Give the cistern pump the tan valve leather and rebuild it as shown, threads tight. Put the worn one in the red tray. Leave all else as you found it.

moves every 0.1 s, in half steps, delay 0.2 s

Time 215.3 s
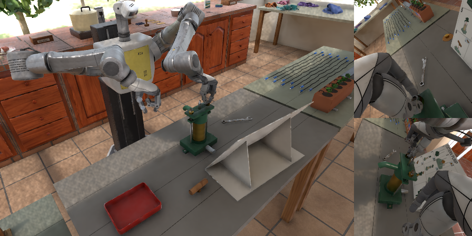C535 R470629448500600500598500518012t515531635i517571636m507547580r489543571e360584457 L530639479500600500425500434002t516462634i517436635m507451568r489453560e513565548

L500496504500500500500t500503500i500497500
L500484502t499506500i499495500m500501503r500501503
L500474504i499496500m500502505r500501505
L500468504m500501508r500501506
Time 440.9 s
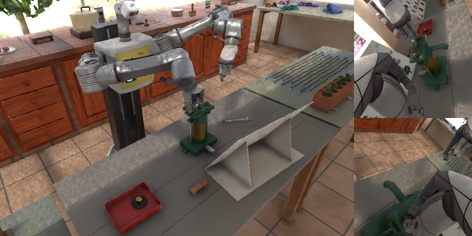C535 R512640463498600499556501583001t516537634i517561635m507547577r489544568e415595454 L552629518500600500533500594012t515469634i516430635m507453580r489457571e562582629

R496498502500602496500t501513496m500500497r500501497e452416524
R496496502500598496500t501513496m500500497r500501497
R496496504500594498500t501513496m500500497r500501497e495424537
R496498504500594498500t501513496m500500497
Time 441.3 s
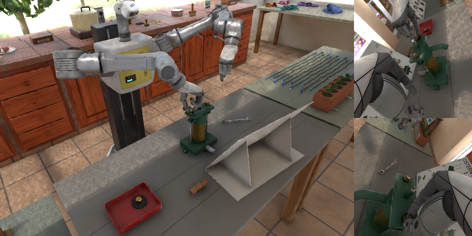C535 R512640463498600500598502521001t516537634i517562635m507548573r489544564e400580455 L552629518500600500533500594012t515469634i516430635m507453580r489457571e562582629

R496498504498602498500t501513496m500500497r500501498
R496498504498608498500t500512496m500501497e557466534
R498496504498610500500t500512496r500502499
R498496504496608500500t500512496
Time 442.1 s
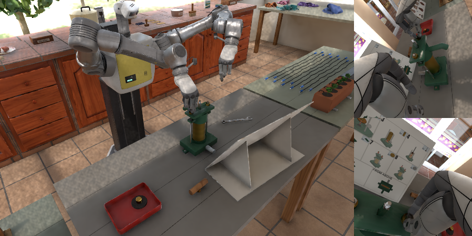C535 R511640463501600501531501405002t516538634i517562635m507549568r489547560e417561471 L552629518500600500533500594012t515469634i516430635m507453580r489457571e562582629

R498498502498610502500t500512496e602510572
R500496504498610502500t500513496
R500498502498610504500t500513496e593536561
R500498502500590504500t500512496e581528564
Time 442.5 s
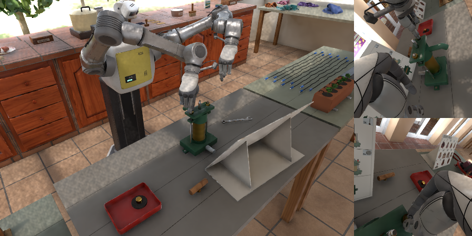C535 R511640463501600501455501411002t516537634i517561635m507549568r489547560e437560484 L552629518500600500533500594012t515469634i516430635m507453580r489457571e562582629

R500496504498548502500t500513496
R498496502498516500500t500512496
Rt500511496
Rt500511496i503485495
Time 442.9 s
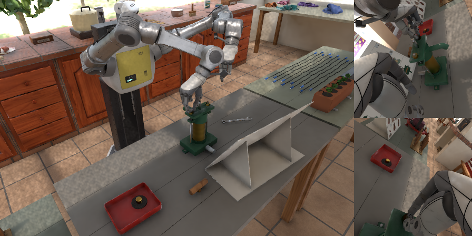C535 R511640464500600500413500452001t517539634i517563635m507549568r489547560e450564494 L552629518500600500533500594012t515469634i516430635m507453580r489457571e562582629

R500496502500498500500t500507498i502492498
Rt500501500i500499500
Rt500499500i499500499
R498498500i499500499
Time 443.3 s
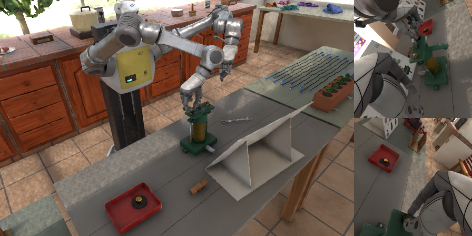C535 R511640464500600500412500453002t517538634i518563636m507549568r489547560e451564494 L552629518500600500533500594012t515469634i516430635m507453580r489457571e562582629

R496500500500480500500t500499500i500500499
R496500500500436500500t500498500
R496498500500400500500t499496500i499503500e438454477
R494496500500384498500i499503500
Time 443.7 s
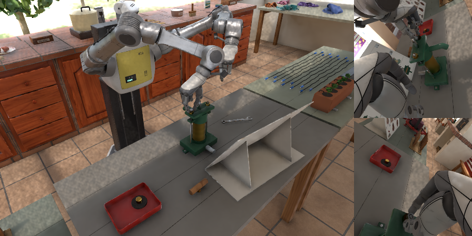C535 R512640463500600500415500448004t516537634i517565635m507549568r489547560e450564494 L552629518500600500533500594012t515469634i516430635m507453580r489457571e562582629

R496496500500382498500i500503500
R496498500502382498500i500502500m500500502r500498503e405482441
R496500500502382498500t500499500m500500505r500499505
R496498502502382498500m500499505r500499506
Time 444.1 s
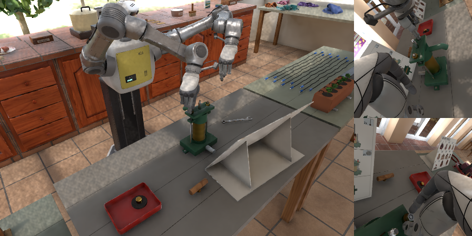C535 R512639463500600499474499403009t516533634i516568635m507549568r489547560e435555487 L552629518500600500533500594012t515469634i516430635m507453580r489457571e562582629

R496498500502382498500t500499501m500499508r500499506e400528425
R496498500502382498500t500499501r500499505
R496498500502388498500m500501504r500498504e423538444
R496498498502400496500m500500502
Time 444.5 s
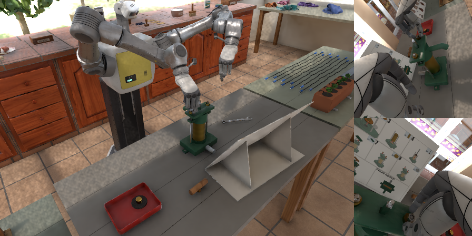C535 R512640464499600500554501416010t516532634i517570635m507547574r489545567e414556474 L552629518500600500533500594012t515469634i516430635m507453580r489457571e562582629

R496498498504408496500m500500502
R498498498502412498500r500500501e477560456
R500496498502412498500m500500502e489598441
R498498498502412500500e505632433
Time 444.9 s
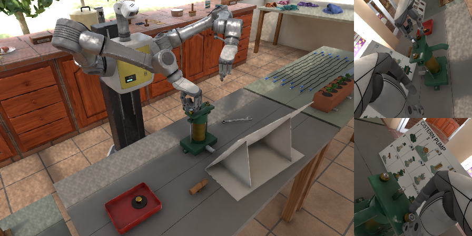C535 R511640464499600500597501474011t515532635i517570635m507547578r489543571e402563465 L552629518500600500533500594012t515469634i516430635m507453580r489457571e562582629

R496500498502402500500e532644443
R496500498504390500500
R496498500504382502500
R498498504502380502500e618558519
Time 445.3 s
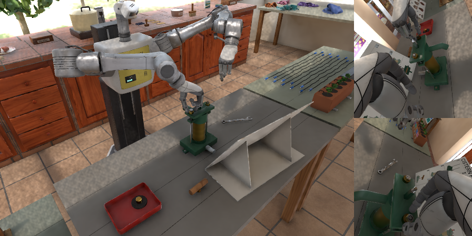C535 R512639463500600498593501538011t515532635i517570635m507547580r489543571e402585453 L552629518500600500533500594012t515469634i516430635m507453580r489457571e562583629

R500498504502382502500
R498500504502390502500e632518552
R496500504502428504500
R496498504500470504500
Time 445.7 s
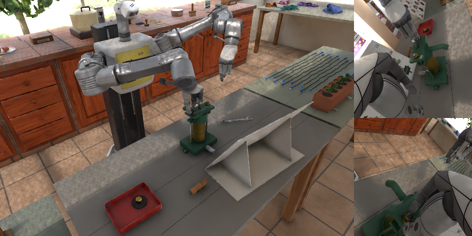C535 R512639463501600499534501594011t515532635i517570635m507547580r489543571e421599455 L552629518500600500533500594012t515469634i516430635m507453580r489457571e562582629

hold
hold
R496498500500498500500t501503500i500499500
Rt501506500i500495500
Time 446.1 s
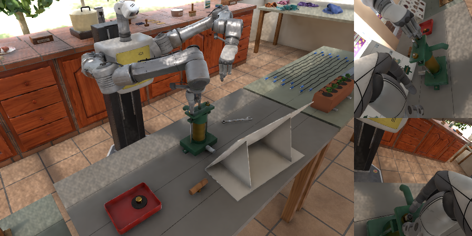C535 R512640464500600500503500600011t515532635i517570635m507547580r489543571e432599460 L552629518500600500533500594012t515469634i516430635m507453580r489457571e562582629

R498498500500502500500
Rt501505500i500495500
Rt500500499i501495500
Ri501495500
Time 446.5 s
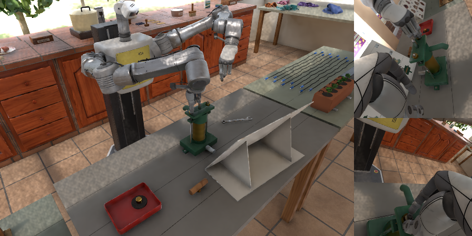C535 R512639464500600500503500600005t516536635i517566636m507547580r489543571e432599460 L552629518500600500533500594012t515469634i516430635m507453580r489457571e562582629

R496500502500508500500t500504499i500498499
R496500500500520500500t501510498i501493497m500500498r500500498
R496498498500536500500t502516496i502489496m500500496r500500497e467494485
R496498500500552498500t502517495i502487496r500500497
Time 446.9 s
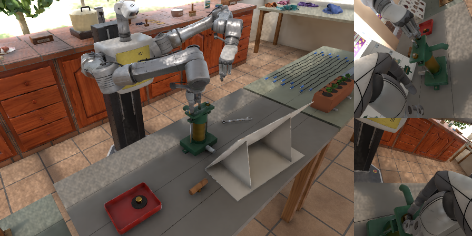C535 R512639464499600500505500600003t516536634i517563636m507547580r489543571e432599460 L552629518500600500533500594012t515469634i516430635m507453580r489457571e562582629

R496498500500574498500t501515495i502487495m500500497r500500497e423484470
R494498500500596498500t502515495m500500497r500500497
R494498502500608498500t501515495m500500497r500500497e400456480
R496498502500610498500t501514495m500500497r500500497
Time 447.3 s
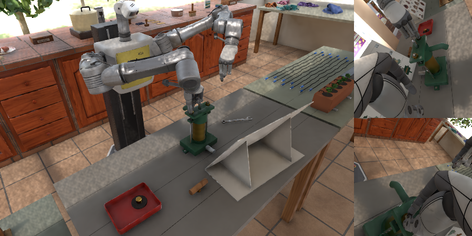C535 R512640463499600500540501592000t517538634i517562635m507547576r489543568e420597455 L552629518500600500533500594012t515469634i516430635m507453580r489457571e562582629

R496498502500606498500t501514495m500500497r500501497e431428509
R496498504500602496500t501514495m500500497r500501497e456412525
R496498504500596496500t501514496m500500497r500501497
R496498504500592496500t501515496m500500497r500501498e497428536
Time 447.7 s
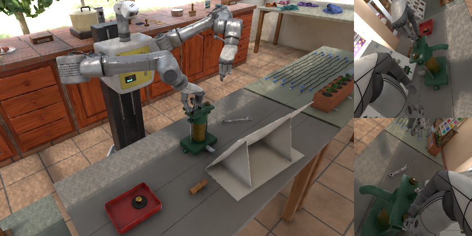C535 R512640463498600500592502538000t517539634i517563635m507548573r489544564e403585454 L552629518500600500533500594012t515469634i516430635m507453580r489457571e562582629

R498498504500594498500t501514496m500500497r500501498
R498498504498602498500t501514495m500501498r500502499
R498498504498608498500t501514495
R500498504498610500500t501514495e577466542
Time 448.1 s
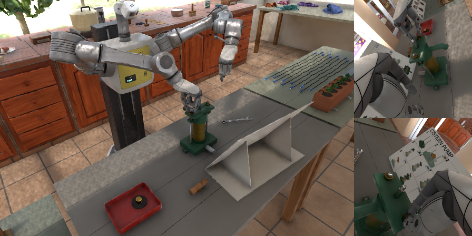C535 R511640463499600501596501472000t517539634i517563635m507548569r489545561e400569461 L552629518500600500533500594012t515469634i516430635m507453580r489457571e562583629

R500498504498610500500t501514495
R500496504496610502500t501514495e601470562
R500498502496610502500t501514495
R500498502496610502500t501514495
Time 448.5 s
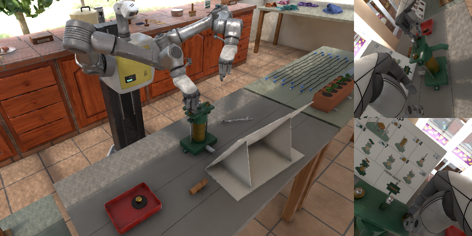C535 R511640463501600502549501413001t517539634i517563635m507549568r489547560e413562468 L552629518500600500533500594012t515469634i516430635m507453580r489457571e562582629

R500498502498610502500t501514495e606502570
R500498500498610502500t501514496e604508572
R500496502498610502500t501515496
R498498500498612504500t501515495e593538559
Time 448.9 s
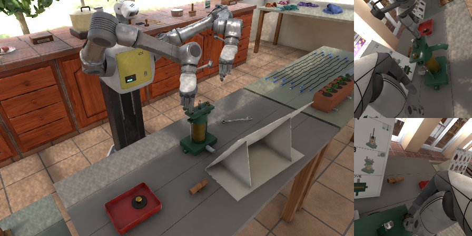C535 R511640463501600501474501404001t517538634i517562635m507549568r489547560e432560480 L552629518500600500533500594012t515469634i516430635m507453580r489457571e562583629

R498498500500590502500t501514495e576534552
R500496502498548502500t501515495
Rt501514495
R496496500500502500500t501513496
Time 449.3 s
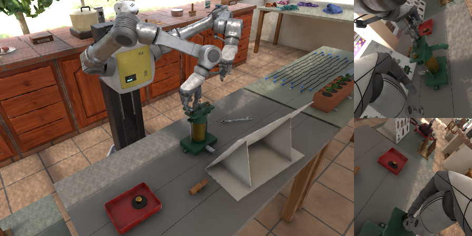C535 R511640464501600500415501447001t517539634i517563635m507549568r489547560e449564492 L552629518500600500533500594012t515469634i516430635m507453580r489457571e562582628

Rt501513495i502486495
R498498500t501513495
Rt500508498i501492498
R498498500500498500500t500501500i500499500
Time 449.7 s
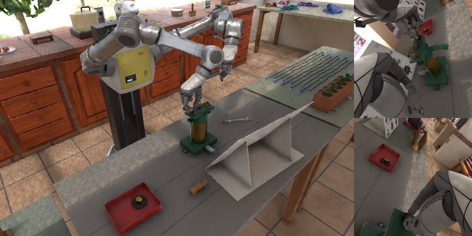C535 R511640464500600500412500452001t517539634i517563635m507549568r489547560e450565493 L552629518500600500533500594012t515469634i516430635m507453580r489457571e562582629

Rt500499500i500501500
R498498500500500500500
R496500500500480500500t500499500
R496500500500438500500t500499500i500501500
R496498500500400498500t499496500i499504500e440456475
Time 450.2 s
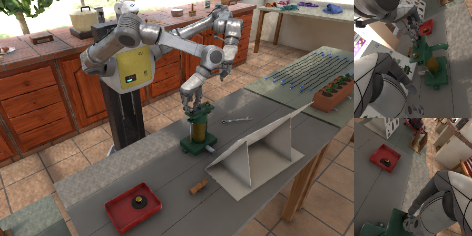C535 R512640464500600500412500452003t516538634i517565636m507549568r489547560e450565493 L552629518500600500533500594012t515469634i516430635m507453580r489457571e562582629

R494496500500384498500t499494500i499506500m500498504r500498505
R494496500500382498500m500499504
R496498500500382498500i500501500m499499508r500499506
R498500500502382498500r500499506e401498433
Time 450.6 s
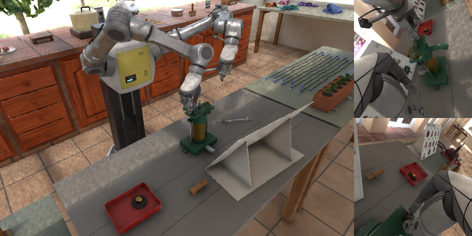C535 R512640463500600500455500411008t516534634i516569635m507548569r489546561e439557488 L552629518500600500533500594012t515469634i516430635m507453580r489457571e562582629

R496500500502384498500m500500503r500499505
R496498502502382498500m500500502r500499504
R494498500502382498500i500499500m500499503e407538433
R496498498502388498500
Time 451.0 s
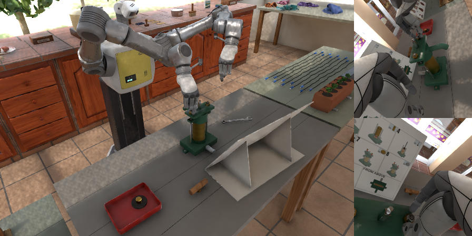C535 R512640464499600500536500407011t515531634i516571636m507547576r489544570e419556476 L552629518500600500533500594012t515469634i516430635m507453580r489457571e562582629

R496498498502398498500m500500502
R498498498504406498500m500501502
R498498498504410496500e477564456
R500498500502410498500e489604441
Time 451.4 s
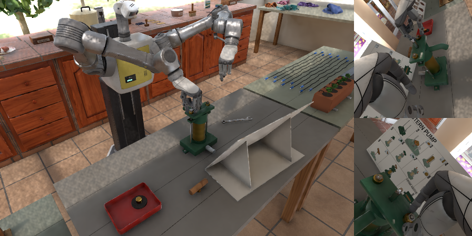C535 R511640464498600499592501460011t515531634i516570636m507546579r489544571e403563465 L552629518500600500533500594012t515469634i516430635m507453580r489457571e562582629

R498498498502406500500e509638435
R496500496504396500500e538642449
R496500498504388500500
R498500502504382502500
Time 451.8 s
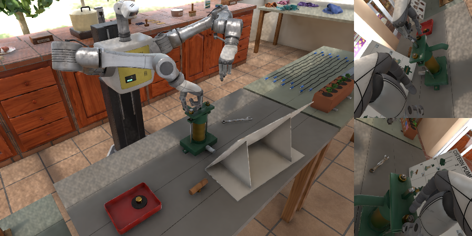C535 R512639464499600498597501524011t515531634i517570636m507547580r489544571e400581455 L552629518500600500533500594012t515469634i516430635m507453580r489457571e562582629

R498498504502382502500e622550525
R498500504502382502500
R498498504502396502500e625508555
R496500504502436504500
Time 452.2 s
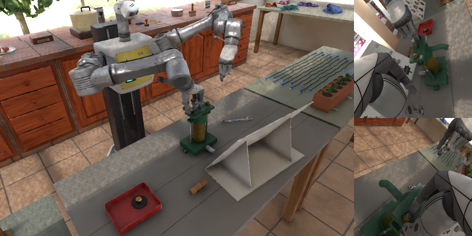C535 R511640463501600499549501587011t515531634i517570636m507547580r489544571e417598453 L552629518500600500533500594012t515469634i516430635m507453580r489457571e562582629

hold
hold
hold
Rt500502500i500497500
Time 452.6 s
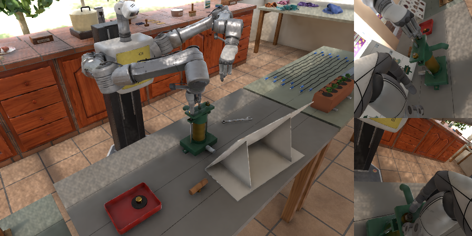C535 R512640464500600500503500600011t515531634i517570636m507547580r489544571e432599460 L552629518500600500533500594012t515469634i516430635m507453580r489457571e562583629

R498498502500498500500t501505500i500495500
R498498502500500500500i501494500
R498498500500502500500t501505500i501494500
R496498500t501504500i501494500
